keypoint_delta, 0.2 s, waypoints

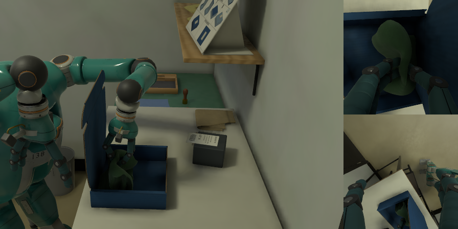R -275 503 731, 0 100 0, -90 0 44, 126, tips 0 -75 146, 12 74 147, -12 74 147. L -145 655 1033, -16 99 -1, -98 -16 14, 3, tips 0 15 146, 12 -5 148, -12 -5 147. Base. Camera 765, 2 43 90, 100 -4 0

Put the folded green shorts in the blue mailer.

R500500500500500500500500500 L512505501504501501495500503t500470484i500523487m500522488 B500500500
